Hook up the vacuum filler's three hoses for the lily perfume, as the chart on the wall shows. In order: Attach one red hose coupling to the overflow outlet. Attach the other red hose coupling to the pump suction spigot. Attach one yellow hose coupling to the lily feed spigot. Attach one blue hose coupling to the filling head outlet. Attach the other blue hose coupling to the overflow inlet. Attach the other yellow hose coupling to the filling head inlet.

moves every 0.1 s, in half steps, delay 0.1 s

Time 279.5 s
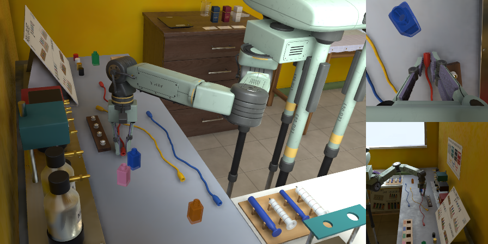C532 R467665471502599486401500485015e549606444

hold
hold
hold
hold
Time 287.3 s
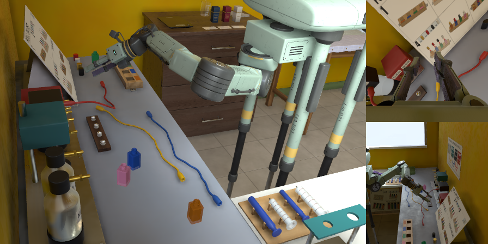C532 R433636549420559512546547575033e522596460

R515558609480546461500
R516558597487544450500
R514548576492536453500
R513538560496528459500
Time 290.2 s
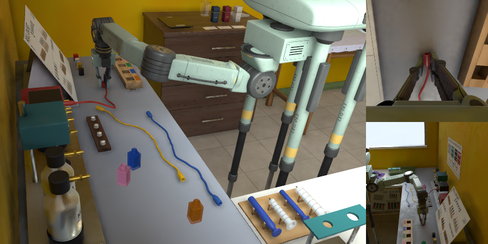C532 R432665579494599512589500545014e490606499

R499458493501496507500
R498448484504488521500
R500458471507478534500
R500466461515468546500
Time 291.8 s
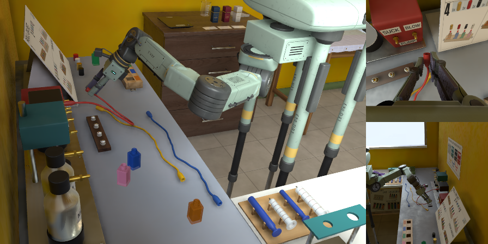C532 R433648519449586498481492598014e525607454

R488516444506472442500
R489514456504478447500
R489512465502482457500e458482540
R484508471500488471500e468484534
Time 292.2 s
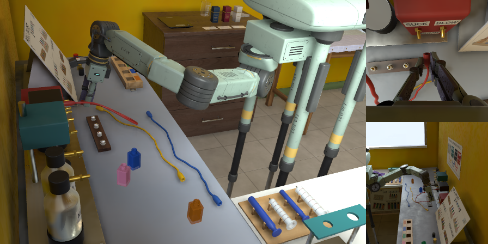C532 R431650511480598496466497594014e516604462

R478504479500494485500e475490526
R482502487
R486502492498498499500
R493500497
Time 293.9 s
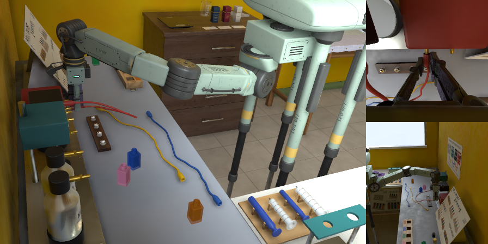C532 R424651506498600500464500593014e507604471

R485500494
R483500495
R481500494
R481500494
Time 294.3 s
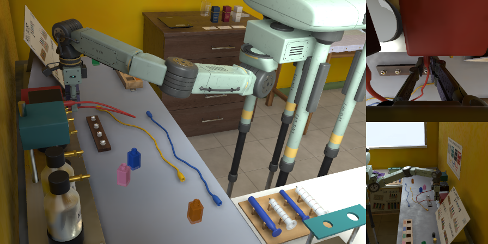C532 R422651505500600500464500593014e505604473

R480500491
R482500492
hold
R495502498
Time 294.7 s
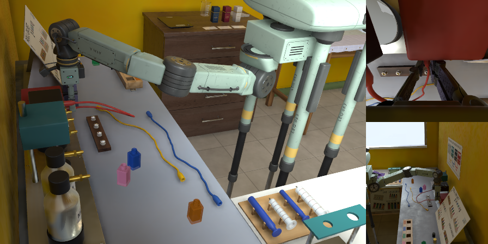C532 R421651505500600500464500593014e504604474

R500502500
R502500501
R504500502
hold
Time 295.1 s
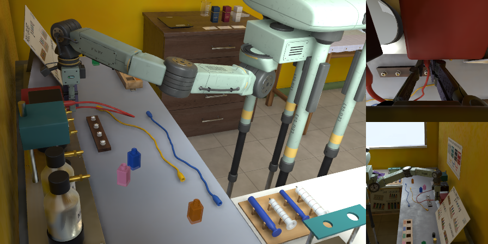C532 R421651505498600500464500593014e505604473

hold
R504500502501500498516
hold
hold
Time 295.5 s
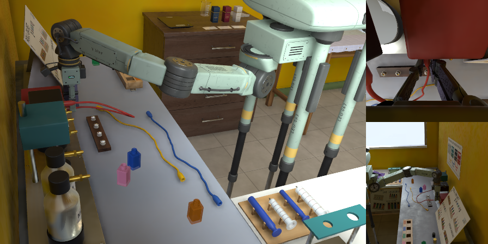C532 R421651505499600500464500593023e505604473

hold
hold
hold
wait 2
R506476501499498502500
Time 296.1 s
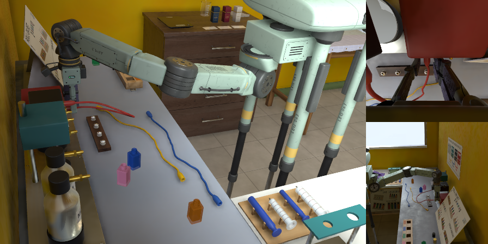C532 R421651505499600500464500593030e505604473

R513450499498496505500
R526434492496490520500
R539436482494480534500
R552438473491472549500
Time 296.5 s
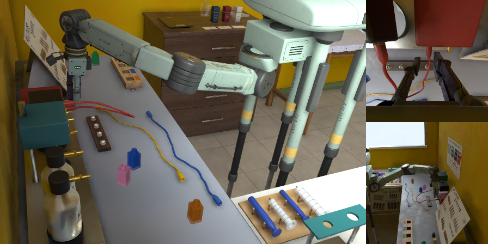C532 R426639503485599496457497590030e515597466

R559440470493470556503e621468420
R564442469496470557500e625486426
R567444468502468560500e616520431
R576448462508466556500e615536439
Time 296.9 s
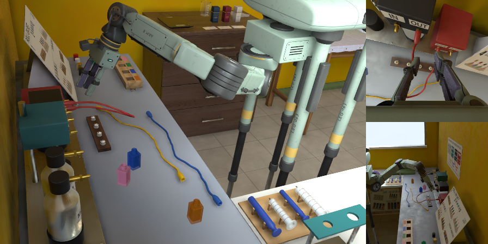C532 R442625496443581483441474576033e540594450

R589456452513462550500e621534449
R602472442518458534500e620528461
R608492439523456517500e610528474
R610512435524452500500e594522485
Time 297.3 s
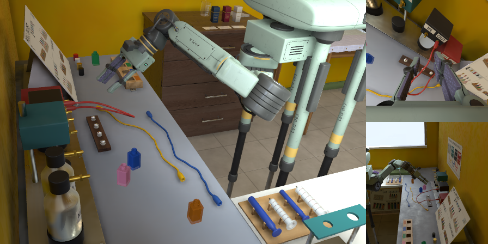C532 R463620484433569474429451551033e566601442

R612524434525450487500e584514493
R608536434525452478500
R606546433522452475500
R601556435518454473500
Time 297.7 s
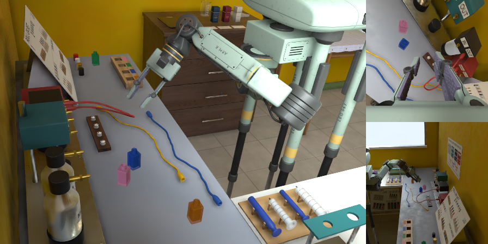C532 R483626472450580467413454520033e583604441

R597564434515456472500e570490514
R589570437511460470500e565472520
R582574442509462471500e552480516
R570568450507468475500
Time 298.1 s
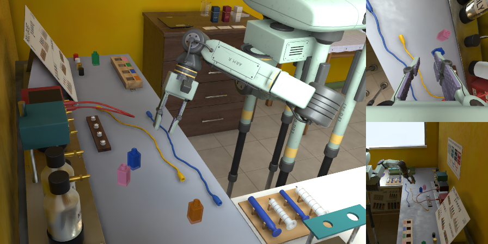C532 R503641459478590463405472488033e597602444

R556558457503474477500
R541544468501480483500
R529532478501486487500
R516518489
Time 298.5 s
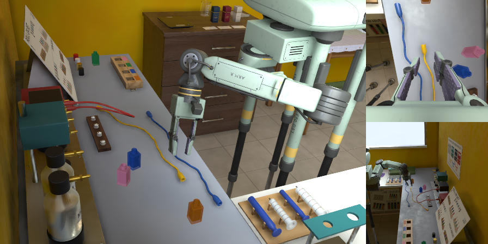C532 R513651452495593463405485473033e601602445

R504508495
R500504500
hold
R500502500
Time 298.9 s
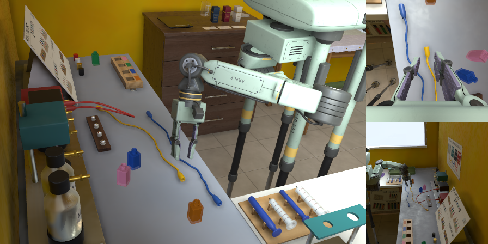C532 R513652451496593463405485473033e601603445

hold
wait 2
R498516490511494496497e497492501
R496532479523488493500e495490502
R495544472533486490494e489508495
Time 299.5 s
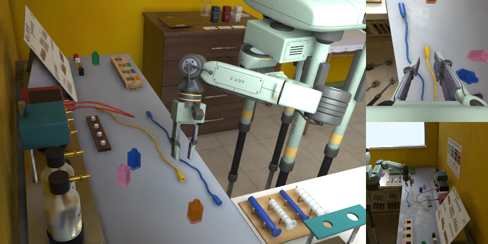C532 R513654450498595468406488469031e600602445

R495546472533486490500
R496542481522490495500
R498536490
R499520497
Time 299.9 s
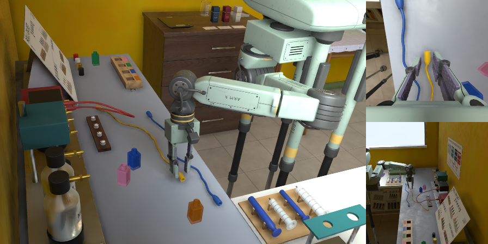C532 R512664445506599487408500460027e598607443

R500506500500500500500
R502504501
R502504501500500500473
hold
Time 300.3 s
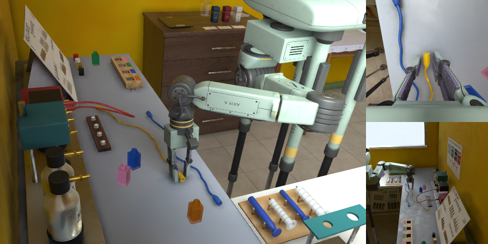C532 R512665445505599487408500460027e598607443

hold
hold
hold
hold
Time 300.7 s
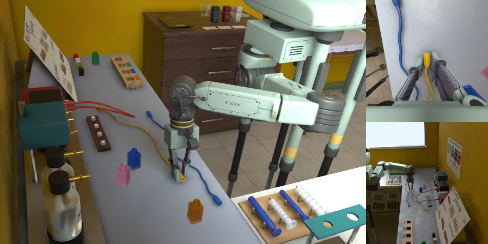C532 R512665445505599487408499460015e599607443

hold
hold
hold
hold
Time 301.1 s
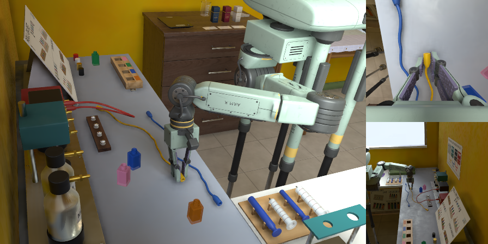C532 R512665445505599487408499460015e599607443

R502478501498504499500
R503454499496508500500
R505444493490522507500
R510450487484538511500
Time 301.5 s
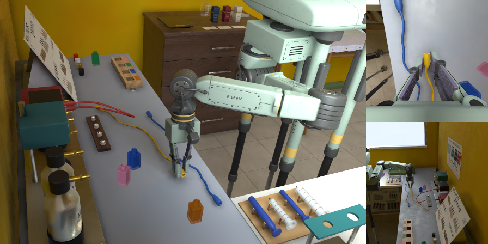C532 R513656444500598482404495471015e601604445

R513456482475550511500
R512456479469558510500
R505450469465562509500
R496442459463560503500
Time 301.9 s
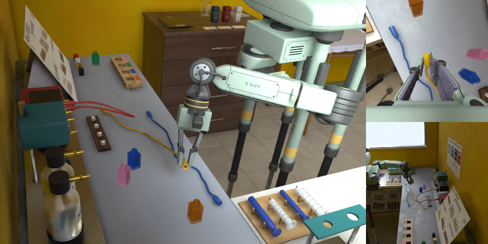C532 R514648440484593466401487510015e613604450

R481430444461558498500
R468420429461558494500
R458414418461554489500
R452414415463548486500
